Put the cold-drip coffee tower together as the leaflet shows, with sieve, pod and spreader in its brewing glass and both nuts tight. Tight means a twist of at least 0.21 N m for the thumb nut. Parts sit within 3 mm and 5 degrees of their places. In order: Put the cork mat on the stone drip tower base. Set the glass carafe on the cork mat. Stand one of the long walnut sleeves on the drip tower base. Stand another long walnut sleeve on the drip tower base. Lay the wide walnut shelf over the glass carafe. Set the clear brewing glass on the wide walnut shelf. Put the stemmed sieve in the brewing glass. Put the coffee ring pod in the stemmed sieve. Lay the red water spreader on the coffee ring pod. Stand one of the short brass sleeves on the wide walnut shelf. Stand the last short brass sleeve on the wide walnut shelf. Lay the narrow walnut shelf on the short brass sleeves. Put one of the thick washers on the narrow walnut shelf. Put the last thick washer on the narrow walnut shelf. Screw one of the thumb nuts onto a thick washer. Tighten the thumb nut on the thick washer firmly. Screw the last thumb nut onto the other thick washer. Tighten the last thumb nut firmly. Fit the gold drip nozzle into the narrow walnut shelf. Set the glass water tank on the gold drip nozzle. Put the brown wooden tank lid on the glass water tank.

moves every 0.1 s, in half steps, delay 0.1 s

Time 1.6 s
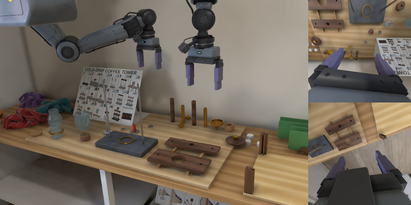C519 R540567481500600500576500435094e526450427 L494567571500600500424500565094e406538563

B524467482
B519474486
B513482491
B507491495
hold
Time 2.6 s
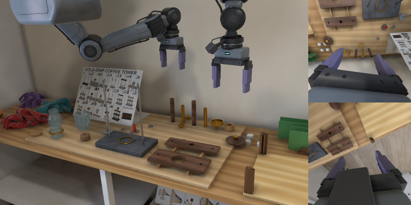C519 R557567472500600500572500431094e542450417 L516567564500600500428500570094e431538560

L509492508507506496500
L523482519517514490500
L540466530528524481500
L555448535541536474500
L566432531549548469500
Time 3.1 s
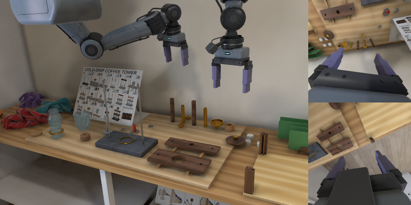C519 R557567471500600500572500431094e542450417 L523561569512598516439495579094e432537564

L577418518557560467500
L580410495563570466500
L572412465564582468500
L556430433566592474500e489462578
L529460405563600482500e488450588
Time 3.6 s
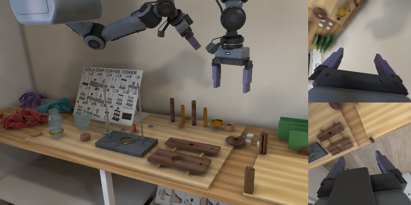C519 R557567471500600500572500431094e542450417 L543538567560568541491455589094e433529581

L491500392560604496500e485442587
L451548394557606511500e481438583
L408588412552602526500e476434578
L366618448546594540500e472432572
L335632486541584550500e469430566
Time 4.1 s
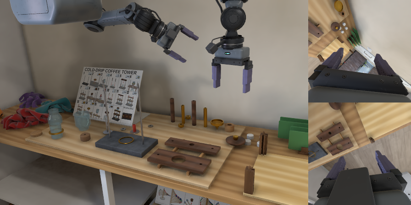C519 R557567472500600500572500431094e542450417 L530548541579561501559424527094e430512605

L313628527537572560500e467434558
L300612557532560564500e467434551
L301586575527546563500e469434543
L313560584523534560500e472442535
L338536579519524554500e477454525
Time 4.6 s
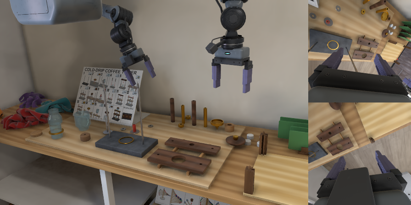C519 R557567472500600500572500431094e542450417 L479578553532594491587467464094e420494620

L368518567514518545500e482462517
L402508550510512533500e488472511
L439502530508506521500
L475500512
hold
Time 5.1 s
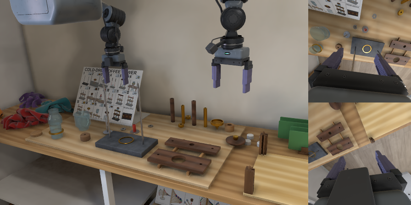C519 R557567472500600500572500431094e542450417 L451581568501600500587499451094e414485625

hold
hold
L483502503500500500482
L458504508
L428510511
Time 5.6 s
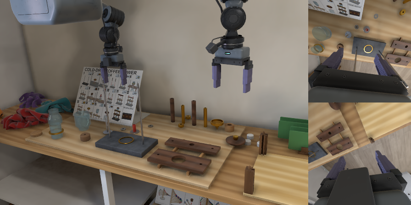C519 R557567471500600500572500431094e542450417 L449582568500600500587500451094e413485626

L404516514
L389520515
L384524518e375504512
L379526519
L381528518
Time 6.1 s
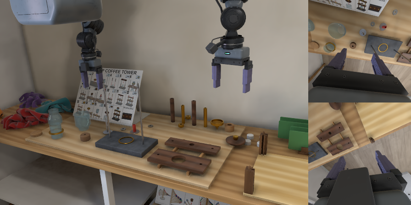C519 R557567472500600500572500431094e542450417 L420587573500600500587500451076e388487630

L381532518
L384534518
L385538517e333470426
L387546516e359466420
L390554517e400466431
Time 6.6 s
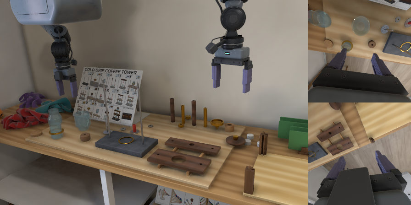C519 R557567472500600500572500431094e542450417 L388597578500600500587500451076e341483619

L394560520e441474453
L400566518e473488477
L406572517e494508490
L409578515e506528499
L413582513e514542504
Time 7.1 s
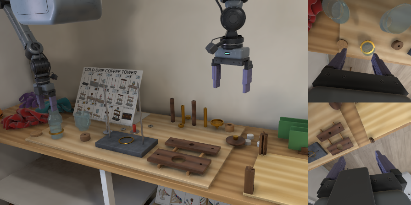C519 R557567472500600500572500431094e542450417 L359615583500600500587500451076e326479609

L420580514e514550501
L428574511
L444556507501500502500
L466536506
L483518503
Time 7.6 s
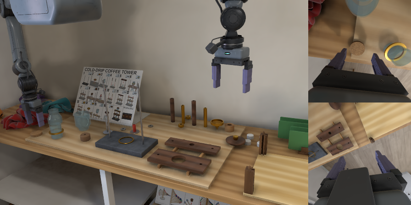C519 R557567471500600500572500431094e542450417 L341634586500600500587500451076e330491609

hold
hold
hold
L500510500
L500522500
L502534499
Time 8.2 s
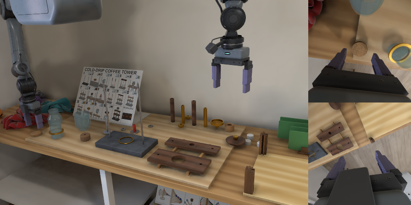C519 R557567472500600500572500431094e542450417 L339636586499600500587501451076e331494609

L500540500500502500500
L500536500
L498526501500500500500
L498512501
L500504500
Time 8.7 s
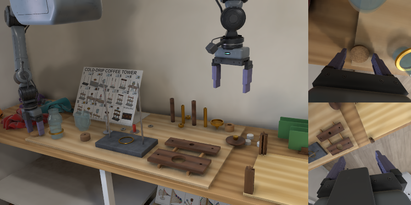C519 R557567471500600500572500431094e542450417 L339646586500600500587500450076e335503608

L500500500
L500500500500500500460
L500500500500500500460
L500500500500500500460
hold
hold
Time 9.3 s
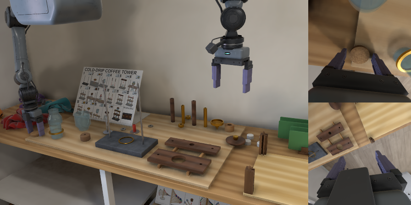C519 R557567472500600500572500431094e542450417 L339646586500600500587500451074e336503608

L500500500500500500460
L500500500500500500490
L500500500500500500490
L500500500500500500490
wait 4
L500482500
L503460501
L516442504500504500500
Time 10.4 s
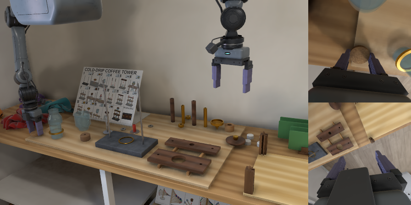C519 R557567471500600500572500431094e542450417 L339645586500600500587500451056e335502608

L536436507500508500500
L561436513500512500500
L579440517500516500500
L596440519498520501500
L603438519498522501500
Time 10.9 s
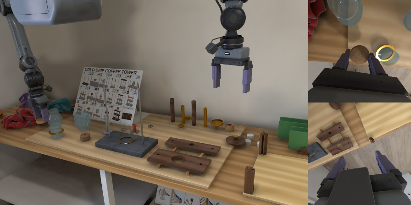C519 R557567472500600500572500431094e542450417 L352628589500600501582501443056e329488610

L608440516500522500500
L610446511499522498500
L618456504500524500500
L621468497500524500500e565538537
L624484487500524500500
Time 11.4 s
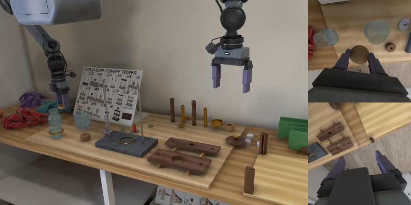C519 R557567472500600500572500431094e542450417 L382612592500600500568500426056e333486613

L621498479500524500500
L620510468498524501500
L618520464498522501500
L619526462500522500500
L614530458500522500500e631558496
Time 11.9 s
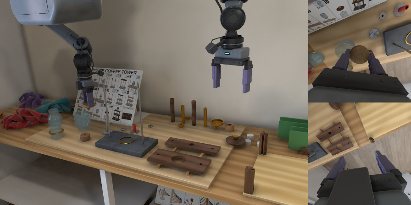C519 R557567472500600500572500431094e542450417 L415612585500600500549500413056e362503622

L614530458500522500500
L615528459500522500500
L612530454500522500500
L605532446500524500500
L590534428502526499500
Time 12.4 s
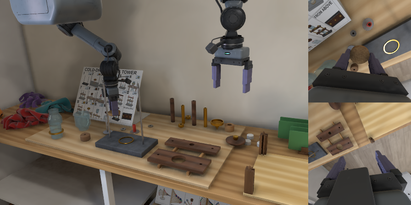C519 R557567472500600500572500431094e542450417 L447621573499600500530500404056e396517617

L566536411502528499500
L531536401500526500500
L502530404499522498500
L488522424499516498500
L487514450500510500500
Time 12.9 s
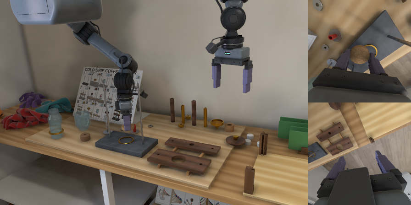C519 R557567471500600500572500431094e542450417 L461630549500600500505500400056e417527600

L492506477
L496502493500502500500
hold
hold
L502512499
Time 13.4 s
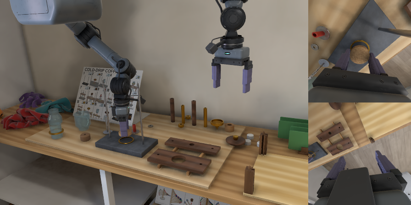C519 R557567472500600500572500431094e542450417 L459632542500600500500500400056e419529596

L502526499
L502532499499500498500
L500530500
L498522501
L500514500
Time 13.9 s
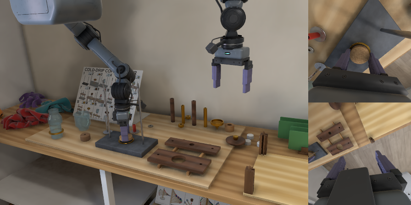C519 R557567472500600500572500431094e542450416 L459638542500600500500500400056e419531594

hold
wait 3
L500502500500500500510
hold
hold
hold
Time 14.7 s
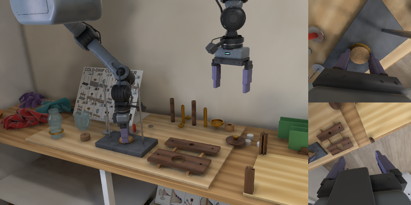C519 R557567472500600500572500431094e542450416 L459640542500600500501500400056e419531593

L500500500
hold
L500490500
L500474500
L500458507
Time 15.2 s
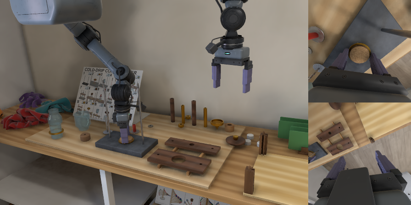C519 R557567471500600500572500431094e542450416 L459639542500600500500500400066e419531594

L499444519
L498442536
L498452557
L494460577500500500507
L489458594
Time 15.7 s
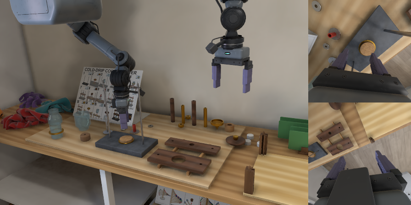C519 R557567472500600500572500431094e542450416 L459625552501600500500500400066e416525603

L477458601
L457466598
L434476586
L415486572e409456543
L401494561
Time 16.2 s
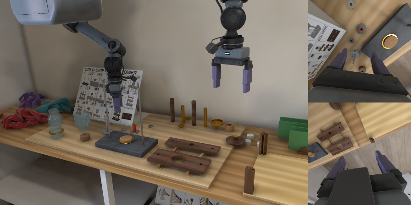C519 R557567472500600500572500431094e542450416 L447615578501600500500500400073e399512619

L396498553
L392502548
L392502548
L393500547
L393502547
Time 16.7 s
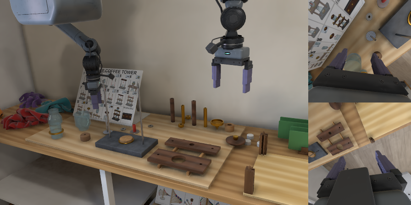C519 R557567472500600500572500431094e542450416 L418615592501600500500500400073e369501625

L392502546
L391502544
L390504542
L391504544
L390504542
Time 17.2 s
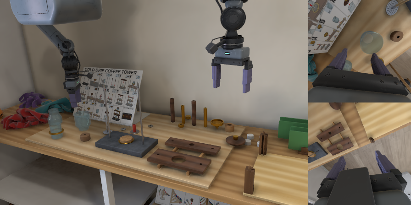C519 R557567472500600500572500431094e542450416 L388616605501600500500500400073e343489619

L389506541
L393506539
L400504535
L417504529501500502500
L442504520
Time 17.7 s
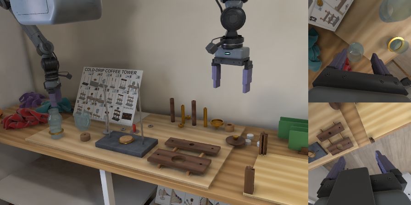C519 R557567472500600500572500431094e542450416 L359617616500600500500500400073e328479611

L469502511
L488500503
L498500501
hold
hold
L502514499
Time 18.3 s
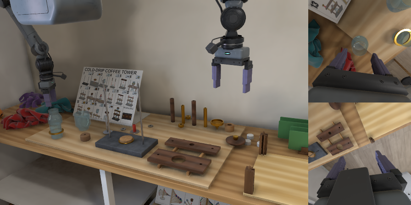C519 R557567471500600500572500431094e542450416 L353617618500600500500500400073e326477609

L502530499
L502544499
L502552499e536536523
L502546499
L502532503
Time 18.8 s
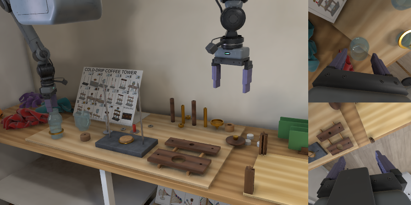C519 R557567472500600500572500431094e542450417 L353627617500600500500500400073e332484613

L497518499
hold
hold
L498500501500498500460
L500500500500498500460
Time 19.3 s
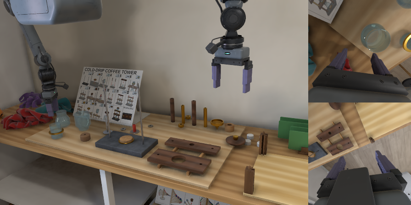C519 R557567472500600500572500431094e542450416 L354631618500600500500500400073e335488614

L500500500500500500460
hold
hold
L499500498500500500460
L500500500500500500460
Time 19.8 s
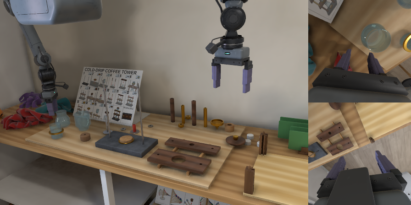C519 R557567472500600500572500431094e542450416 L354631618500600500501500400044e335488614

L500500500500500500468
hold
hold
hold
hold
